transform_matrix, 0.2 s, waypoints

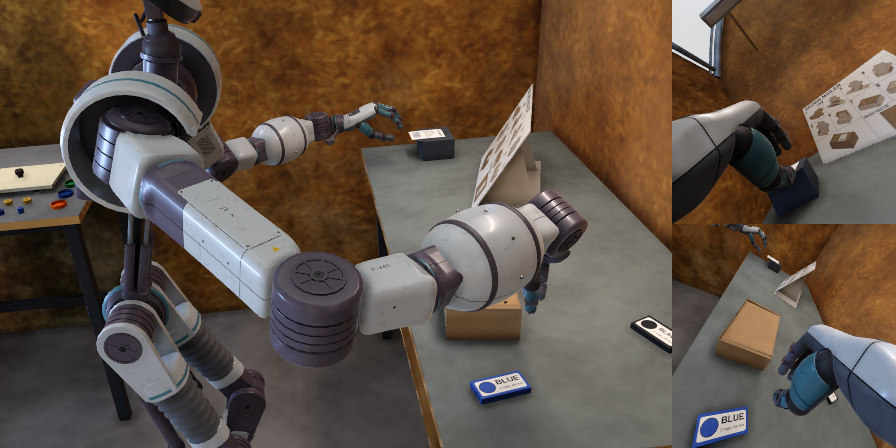R 715 -261 182, -1 0 -100, 36 93 0, 26, tips 21 35 153, 30 81 154, 6 81 154. L 609 839 123, 82 1 -57, -57 -1 -82, 28, tips 21 -33 153, 34 -82 155, 9 -82 154. Base. Camera 319 -1332 946, 3 88 -47, 99 -7 -7
right matrix: -0.933 0.361 -0.012 0.715 0.361 0.933 0.002 -0.261 0.012 -0.002 -1.000 0.182; gripper: 0.026; thumb: 0.021 0.035 0.153; index: 0.030 0.081 0.154; middle: 0.006 0.081 0.154
left matrix: 0.017 -0.573 0.819 0.609 -1.000 -0.012 0.013 0.839 0.002 -0.819 -0.573 0.123; gripper: 0.028; thumb: 0.021 -0.033 0.153; index: 0.034 -0.082 0.155; middle: 0.009 -0.082 0.154
base: 0.000 0.000 0.000

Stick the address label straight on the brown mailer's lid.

right matrix: -0.933 0.361 -0.011 0.715 0.361 0.933 -0.001 -0.257 0.010 -0.005 -1.000 0.184; thumb: 0.022 0.035 0.153
left matrix: 0.016 -0.573 0.820 0.608 -1.000 -0.014 0.010 0.842 0.006 -0.820 -0.573 0.121; gripper: 0.029; middle: 0.009 -0.082 0.155
base: -0.003 0.020 -0.004
